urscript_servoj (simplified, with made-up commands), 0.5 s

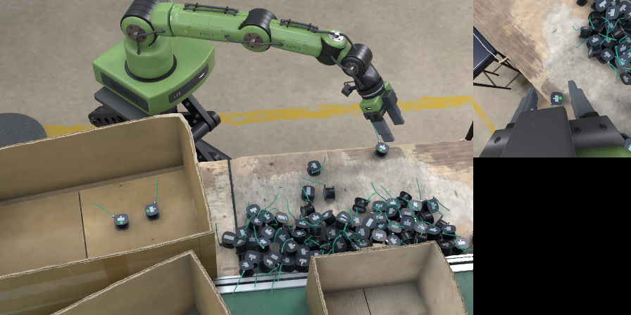R joints -21 75 -1 27 8 42 5, 695 218 868, 58 9 -81, 15 -99 0, 60. Torso joints 144. Camera 1098 -913 2148, -40 48 -78, 77 63 0
servoj([-0.3702, 1.3102, -0.0220, 0.4685, 0.1456, 0.7402, 0.0856])
rq_move(93)
set_torso([0.144])

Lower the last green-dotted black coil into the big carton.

servoj([-0.3672, 1.3032, 0.0193, 0.4550, 0.1981, 0.7540, 0.0306])
set_torso([0.122])
